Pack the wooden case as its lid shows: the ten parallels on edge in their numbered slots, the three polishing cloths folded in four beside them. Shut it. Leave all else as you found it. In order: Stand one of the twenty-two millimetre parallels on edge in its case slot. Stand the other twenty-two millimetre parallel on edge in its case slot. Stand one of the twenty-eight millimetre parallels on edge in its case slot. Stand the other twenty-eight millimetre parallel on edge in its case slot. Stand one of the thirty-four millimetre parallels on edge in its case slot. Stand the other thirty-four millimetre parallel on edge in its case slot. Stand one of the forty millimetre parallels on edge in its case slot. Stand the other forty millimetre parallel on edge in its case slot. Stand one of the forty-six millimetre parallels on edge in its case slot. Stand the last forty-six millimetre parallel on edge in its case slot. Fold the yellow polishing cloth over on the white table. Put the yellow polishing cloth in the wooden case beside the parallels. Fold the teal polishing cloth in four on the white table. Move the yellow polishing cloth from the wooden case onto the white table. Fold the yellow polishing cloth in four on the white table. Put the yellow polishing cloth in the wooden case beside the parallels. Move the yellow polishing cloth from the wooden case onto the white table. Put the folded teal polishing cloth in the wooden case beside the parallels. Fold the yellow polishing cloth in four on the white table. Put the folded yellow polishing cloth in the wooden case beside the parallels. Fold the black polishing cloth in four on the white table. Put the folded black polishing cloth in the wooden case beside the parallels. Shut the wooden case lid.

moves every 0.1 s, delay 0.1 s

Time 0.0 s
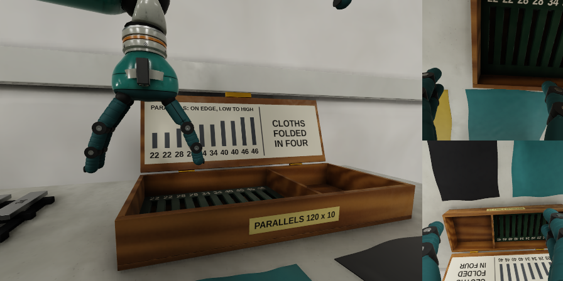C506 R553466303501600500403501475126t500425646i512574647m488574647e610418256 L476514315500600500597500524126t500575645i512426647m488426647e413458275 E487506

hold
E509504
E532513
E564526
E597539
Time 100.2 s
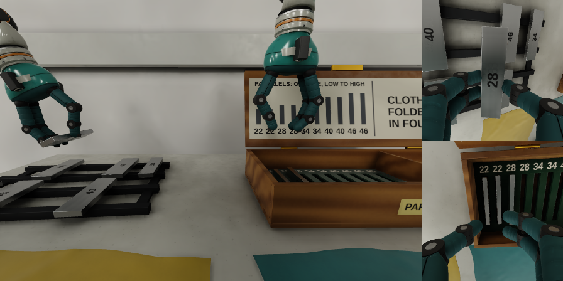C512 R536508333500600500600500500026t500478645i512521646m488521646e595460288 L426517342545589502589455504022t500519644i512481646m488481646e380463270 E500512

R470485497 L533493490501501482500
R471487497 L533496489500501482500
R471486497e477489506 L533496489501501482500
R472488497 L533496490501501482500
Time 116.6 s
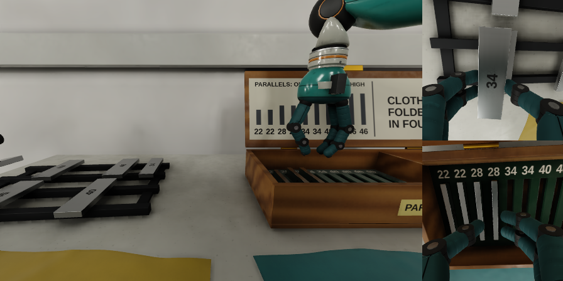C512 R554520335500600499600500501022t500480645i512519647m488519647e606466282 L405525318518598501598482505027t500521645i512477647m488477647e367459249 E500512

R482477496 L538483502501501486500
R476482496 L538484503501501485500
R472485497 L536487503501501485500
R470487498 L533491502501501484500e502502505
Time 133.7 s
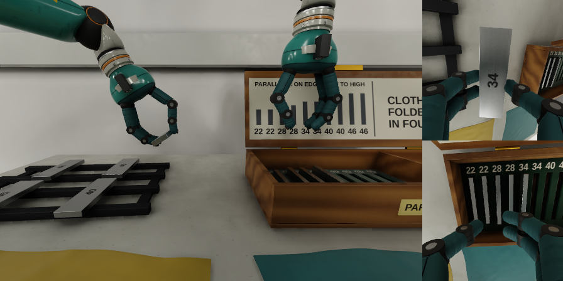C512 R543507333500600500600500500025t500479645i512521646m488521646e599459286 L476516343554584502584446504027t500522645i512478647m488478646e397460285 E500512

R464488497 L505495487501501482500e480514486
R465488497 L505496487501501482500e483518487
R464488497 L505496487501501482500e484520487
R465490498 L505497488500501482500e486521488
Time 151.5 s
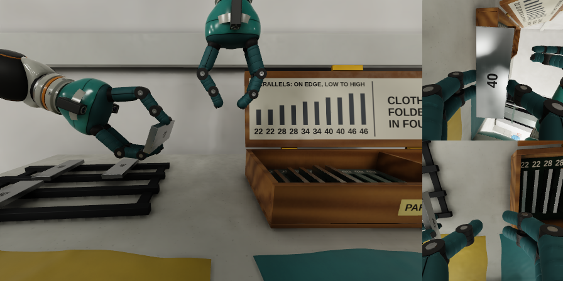C512 R509498331500600500600500500026t500478645i512521647m488521647e574453294 L479511322594535500535406501033t500525645i512474647m488474647e377478266 E500512

R484502500 L513498500501500483500
R490500500 L513497500501501484500
R495500500 L516497500500501486500
L519498500500500489500
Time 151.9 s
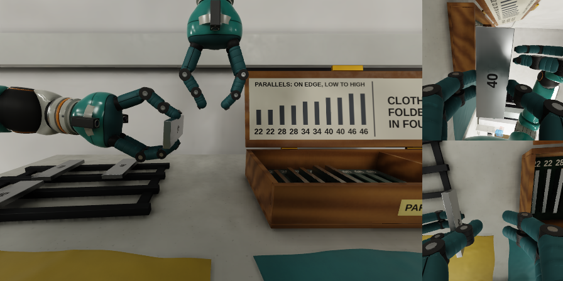C512 R503499332500600500600500500026t500478645i512521647m488521647e567453295 L485510322599510500510401500033t500525645i512474647m488474647e379492266 E500512

L523499500501500494500
L525499500501500497500
L524498500500500499500
L520500500
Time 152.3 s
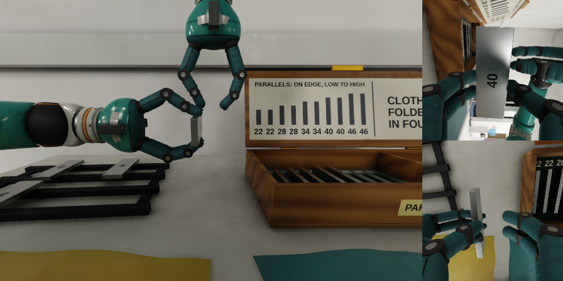C512 R503499332500600500600500500026t500478645i512521647m488521647e567453295 L495509322600502500502400500033t500525645i512474647m488474647e385501269 E500512

L513500499
L507499499
L502499500
hold
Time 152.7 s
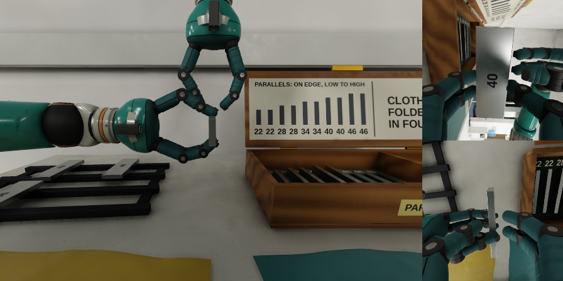C512 R503499332500600500600500500026t500478645i512521647m488521647e567453295 L500509322600502500502400500033t500525645i512474647m488474647e388502271 E500512

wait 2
R500501499
R500503499
R500507499
R501511499t500501500i500499500m500499500
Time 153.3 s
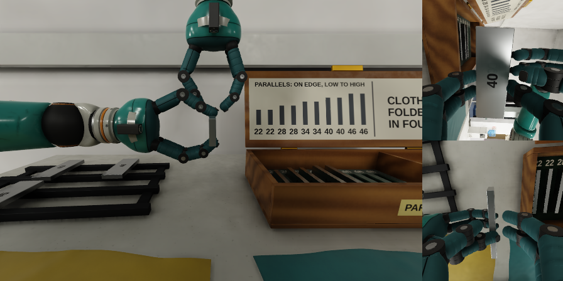C512 R503500331500600500600500500026t500478645i512521647m488521647e567453295 L500509322600502500502400500033t500525645i512474647m488474647e388502271 E500512

R501512499t500504499i500496499m500496499
R500511499t500501500i500499500m500499500
R499508500t500501500i500499500m500499500
R499504500
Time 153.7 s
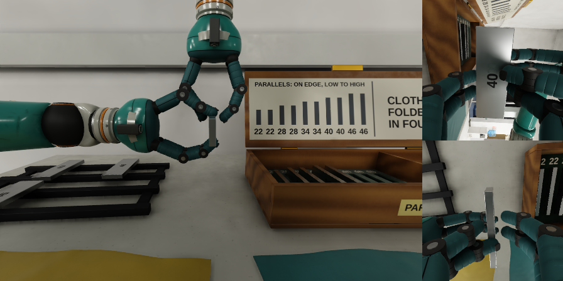C512 R503505331500600500600500499022t500480645i512519647m488519647e568456296 L500509322600502500502400500033t500525645i512474647m488474647e388502271 E500512

hold
hold
Rt500504500i500495500m500496500
Rm500495500
Rt500504500i500494500m500495500
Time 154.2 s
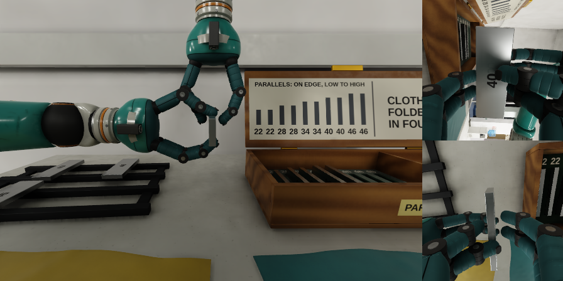C512 R503505331500600500600500500019t500482645i512517647m488517647e568457296 L500509322600502500502400500033t500525645i512474647m488474647e388502271 E500512

Rt500504500i500494500m500495500
Rt500504500i500494500m500495500
Rt500504500i500494500m500495500
Rt500499500i500494500m500494500
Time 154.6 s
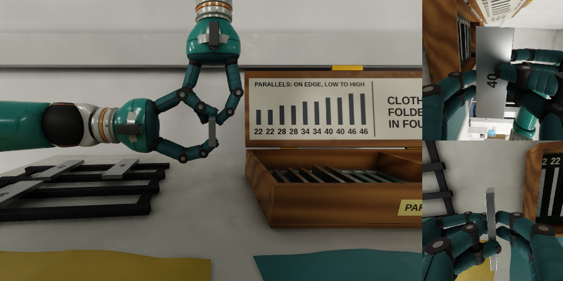C512 R503505331500600500600500500008t500486645i512511647m488512647e568457296 L500509322600502500502400500033t500525645i512474647m488474647e388502271 E500512

Rt500499500i500499500m500497500
Rt500513495i500490496m500491496
Rt500526487i500482490m500483491 Li500529488
Rt500533479i500475485m500476486
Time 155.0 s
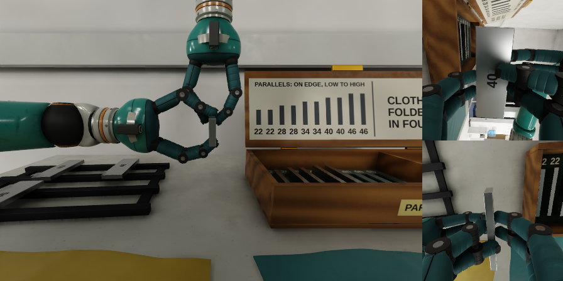C512 R503505331500600500600500500005t500486645i512509647m488509647e568457296 L500509322600502500502400500033t500525645i512474647m488474647e388502271 E500512

Rt500531480
Rt500531481i500475486m500476487
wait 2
L500500500t500484495i500515496m500515496
Lt500499500i500501500m500501500
Lt500501500i500499500m500499500
Lt500502500i500498500m500498500
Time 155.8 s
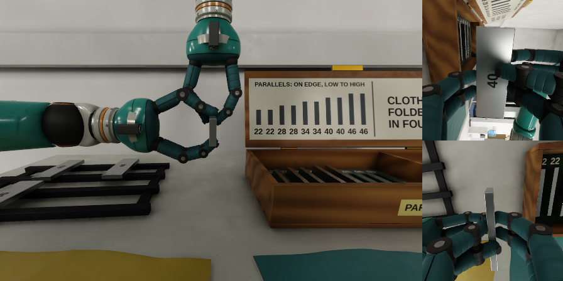C512 R503505331500600500600500500003t500488645i512508647m488509646e568457296 L500509322600502500502400500035t500526645i512474647m488474647e388502271 E500512

Lt500503500i500497500m500497500
Lt500506500i500495500m500495500
Lm500495499
Lm500497499
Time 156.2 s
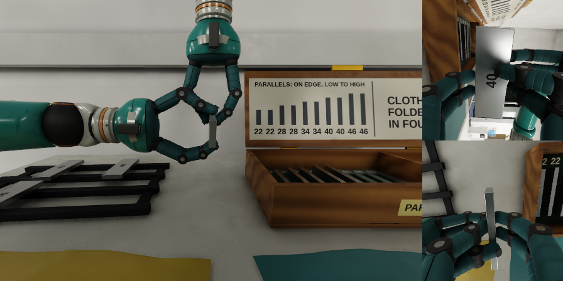C512 R503505331500600500600500500003t500488645i512508647m488509647e568457296 L500509322600502500502400500042t500529645i512470647m488469647e388502271 E500512

Lt500502500m500499499
Lm500501500
Li500500499
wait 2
R501499500 L498500500
R502499500 L496500500
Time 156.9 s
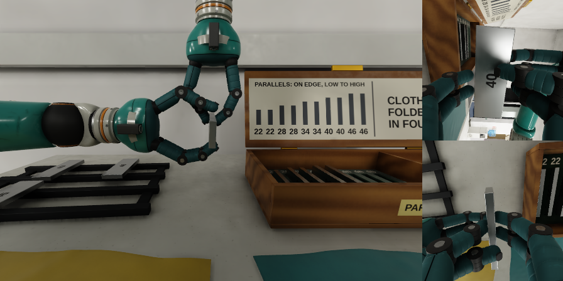C512 R503506331500600501600500500003t500488645i512508647m488509647e568457296 L500509322600502500502400500049t500533645i512467646m488468647e388502271 E500512

R503499499m500475486 L490500500e494495497
R505498499 L484500499
R508498500499500500500 L478499499
R511499501 L474500501500500502500
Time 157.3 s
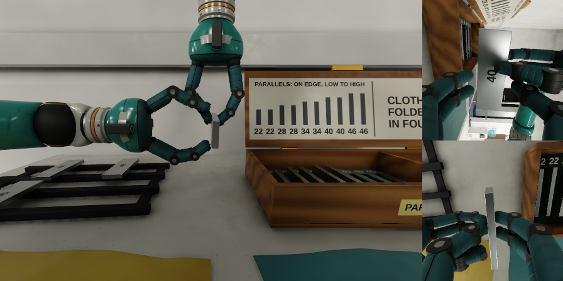C512 R505505331500600501600500500003t500488645i512508647m488509647e569457296 L496509322600502500502400500049t500533645i512467646m488468647e386500270 E500512

R514500501 L473500504500500506500
R517500500 L472500506500500509500t500501500m500499500
R521501501 L473500507499500512500
R524502502 L473500509499499515500
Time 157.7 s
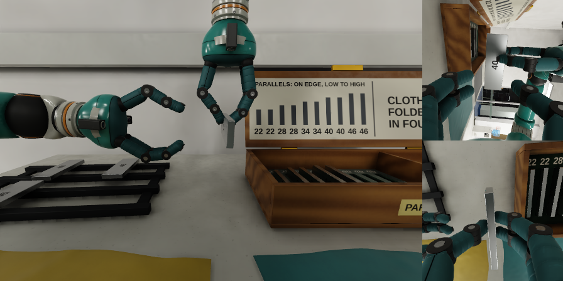C512 R511506331500600500600500500003t500488645i512508647m488509647e575457295 L484510324600510500510400500049t500533645i512467646m488468647e380494266 E500512

R527503503 L473501510499499517500
R528503503e523499493 L474501510499500517500
R528503502 L474501510499500517500
R528503502 L474501510499499517500
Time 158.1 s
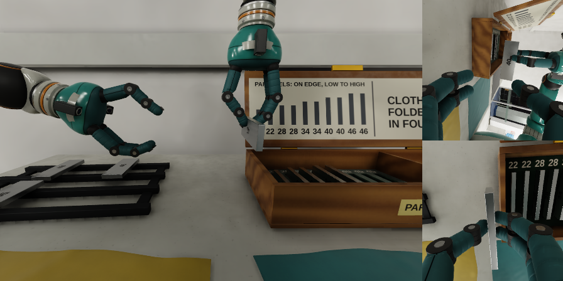C512 R522507332500600500600500500003t500488645i512508647m488509647e584458292 L473511328594533501533406501050t500534645i512467646m488467647e377481266 E500512

R529503503 L474501510500499517500
R529502503 L474501511500499517500
R529503503 L474501510499499516500e503479504
R528503503 L474501510499499516500
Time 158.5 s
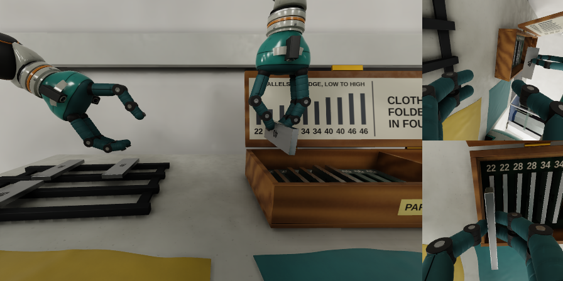C512 R535509333500600500600500500003t500488645i512508647m488509647e594459289 L461512333583556502556417502050t500534645i512467646m488467647e377471267 E500512

R528503502500500500500 L474501510499499517500
R528502502 L475501509499500517500t500501500i500499500m500499500
R528503503 L475501510499500517500
R528504503e516498489 L475502510499499517500
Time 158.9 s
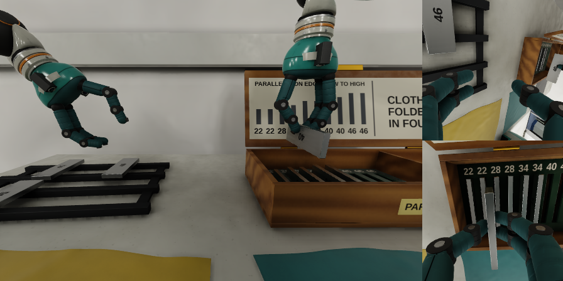C512 R547511334500600500600500500003t500488645i512508647m488509647e602460284 L449513338566575502575434504050t500534645i512467646m488467647e379464269 E500512

R529503503 L475502510499499517500
R529502502 L475502510499499517500
R529503503 L475502510499499517500
R528503503 L475503510499499516500
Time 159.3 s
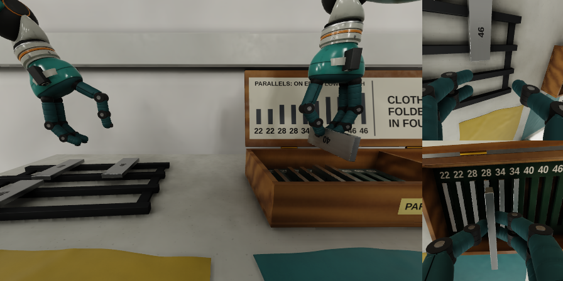C512 R560512335500600500600500500003t500488645i512508647m488509647e609460279 L437514343545589502589455506051t500535645i512467646m488466647e383460273 E500512

R527503503 L475504509500500515500
R526504502 L476506509500500514500
R523505502 L476509508499499512500
R519507502 L478512507499500510500
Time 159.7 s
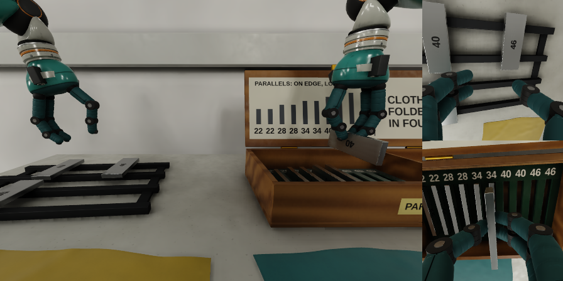C512 R572515336500600500600500500003t500488645i512508647m488509647e614461275 L425516347524597502597476506051t500535645i512467646m488466647e386458276 E500512

R512510501 L478513507500500508500
R506512500 L479514507500500508500
R503514500 L479515507499500508500
R502514500 L479514507499500507500
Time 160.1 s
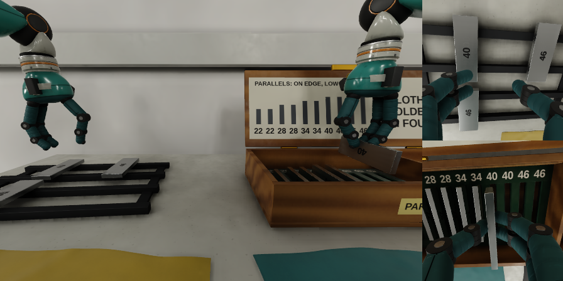C512 R578519336500600500600500500003t500488645i512508647m488509647e617463273 L415522351510599501599490507051t500535645i512467646m488466647e389459279 E500512

R500511500 L482513506500500506500
R500508500 L485510504500500505500
R500503500t500530482m500474485 L491506502500500503500
R500501500 L496503501
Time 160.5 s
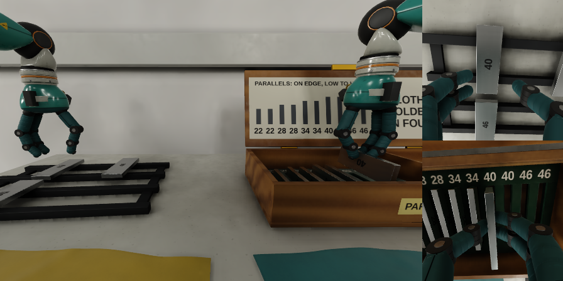C512 R579525336500600500600500500003t500488645i512508647m488509647e617465273 L407527353501600500600499507051t500535645i512467646m488466647e391462281 E500512

L498501501
hold
L500500500
hold
